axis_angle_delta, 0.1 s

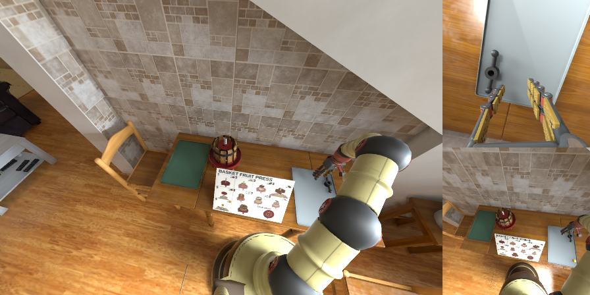R 587 -419 831, 0 0 -100, -17 98 0, 56. Base. Camera 54 193 1750, 61 6 -79, 9 -100 0

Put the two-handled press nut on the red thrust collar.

position: -1.2 -5.8 -1.5; rotation: 0.01 0.01 -1.00 13.5
base: 0.0 0.0 0.0
